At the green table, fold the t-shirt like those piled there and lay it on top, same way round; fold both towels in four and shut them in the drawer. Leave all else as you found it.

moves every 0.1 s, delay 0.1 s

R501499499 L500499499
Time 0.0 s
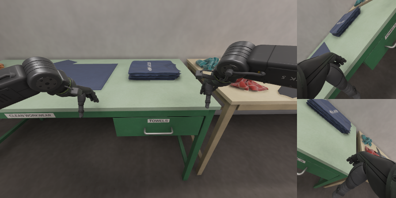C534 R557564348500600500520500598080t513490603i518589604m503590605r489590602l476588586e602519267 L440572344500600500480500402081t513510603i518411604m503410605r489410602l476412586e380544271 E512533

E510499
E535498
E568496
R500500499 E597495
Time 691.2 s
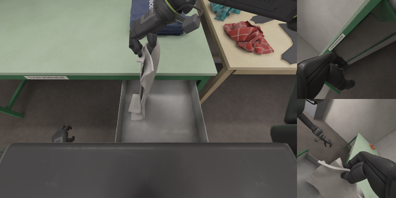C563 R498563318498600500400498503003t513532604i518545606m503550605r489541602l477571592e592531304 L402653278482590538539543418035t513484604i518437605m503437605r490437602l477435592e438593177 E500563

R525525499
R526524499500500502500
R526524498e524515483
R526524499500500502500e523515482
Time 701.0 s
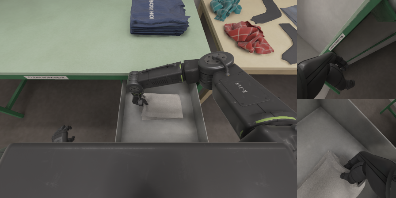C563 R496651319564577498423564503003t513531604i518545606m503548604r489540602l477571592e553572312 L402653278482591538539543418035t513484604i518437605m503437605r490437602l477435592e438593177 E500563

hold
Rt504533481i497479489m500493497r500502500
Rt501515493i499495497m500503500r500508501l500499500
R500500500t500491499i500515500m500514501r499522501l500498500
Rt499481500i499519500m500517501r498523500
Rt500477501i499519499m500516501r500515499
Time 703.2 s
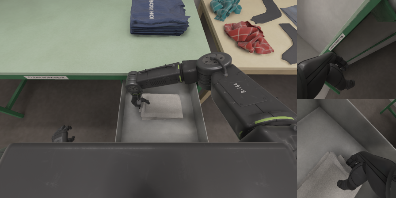C563 R494651319564577498423564503042t513512604i518567605m503567605r489567602l477569592e552573312 L402653278482591538539543418035t513484604i518437605m503437605r490437602l477435592e438593177 E500563

R492499499500500503500
R491498500500500504500
R490497500501500505500
R489496500501500507500
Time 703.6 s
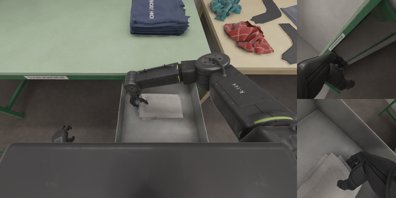C563 R492651319562579498421562502042t513512604i518567605m503567605r489567602l477569592e551573312 L402653278482591538539543418035t513484604i518437605m503437605r490437602l477435592e438593177 E500563

R488496499501500508500
R489495499500500509500
R490495499500500509500
R492492499500500510500
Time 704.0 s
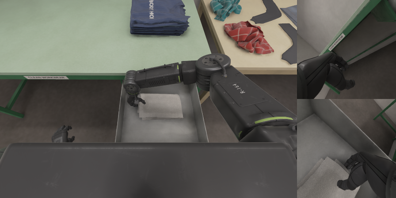C563 R488650319556583498417556503042t513512604i518567605m503567605r489567602l477569592e551574311 L402653278482591538539543418035t513484604i518437605m503437605r490437602l477435592e438593177 E500563

R494489499501500512500
R497486498501500514500
R499482497501500515500
R502480496501500516500e531494499
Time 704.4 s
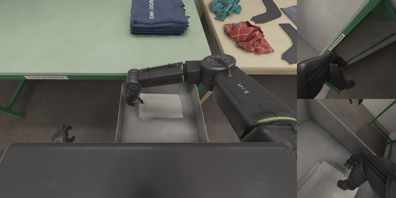C563 R485647318545589499411545503042t513512604i518567605m503567605r489567602l477569592e556574311 L402653278482591538539543418035t513484604i518437605m503437605r490437602l477435592e438593177 E500563

R506479495501500516500
R511479495501500516500
R517479494500500516500
R524478493500500516500
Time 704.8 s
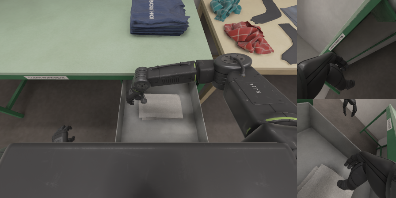C563 R486642317529596500404529503042t513512604i518567605m503567605r489567602l477569592e566572311 L402653278482591538539543418035t513484604i518437605m503437605r490437602l477435592e438593177 E500563

R530477492500500516500
R528480492500500514500
R519487494
hold
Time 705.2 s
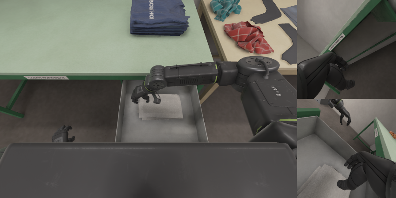C563 R493635315512599500401512503042t513512604i518567605m503567605r489567602l477569592e582571307 L402653278482590538539543418035t513484604i518437605m503437605r490437602l477435592e438593177 E500563

hold
hold
hold
R510505498503499501500t500497500i500503500m500503500r500503500l500503499
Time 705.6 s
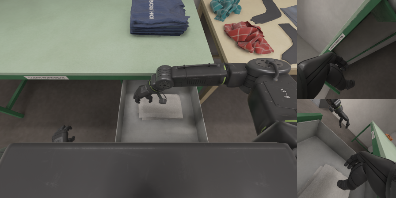C563 R495634315509600500400509503042t513512604i518567605m503567605r489567602l477569592e586571305 L402653278482591538539543418035t513484604i518437605m503437605r490437602l477435592e438593177 E500563

R518509496506499502500t500491500i500508500m500509500r500509500l500506499
R525513495508499502500t500486500i500513500m500514500r500514500l500510498
R527515494509499503500t500484500i500515500m500516500r500515500l500511497
R526516495509499503500l500508497
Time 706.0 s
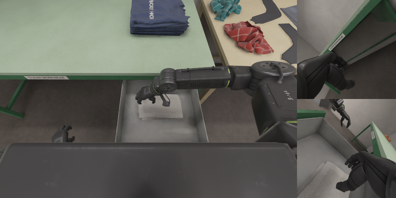C563 R499636314507600504400507503058t513504605i518575605m503575605r489576602l477576591e590572302 L402653278482591538539543418035t513484604i518437605m503437605r490437602l477435592e438593177 E500563

R525516494509499503500r500505500l500506497
R523516495509499502500
R521516496509499503500
R519516497509499503500
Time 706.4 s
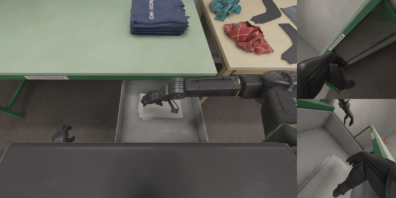C563 R507641313504599514400503502080t513493604i518585605m503586605r489586602l477584588e598574296 L402653278482590538539543418035t513484604i518437605m503437605r490437602l477435592e438593177 E500563

R518516497509499503500
R516516497508499502500
R514516498506500502500
R513517499505500501500
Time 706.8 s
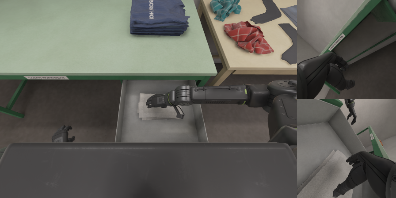C563 R512646313500597523400500501080t513493604i518585605m503586605r489586602l477584588e603577290 L402653278482590538539543418035t513484604i518437605m503437605r490437602l477435592e438593178 E500563

R512517499505500501500
R510516499505500501500
R508514498504500501500
R504512499503500501500
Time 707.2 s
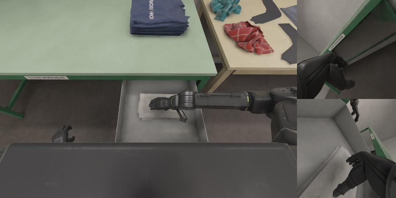C563 R516651313499596529400499501080t513493604i518585605m503586605r489586602l477584588e606580285 L402653278482590538539543418035t513484604i518437605m503437605r490437602l477435592e438593178 E500563

R502511499
R501510499
R500509499
R500507500
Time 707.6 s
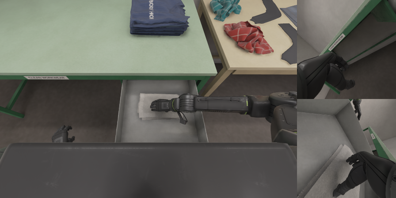C563 R517655313498595531400498501080t513493604i518585605m503586605r489586602l477584588e606582283 L402653278482590538539543418035t513484604i518437605m503437605r490437602l477435592e438593178 E500563

R500505500
R500503501
R500502502
R500501505
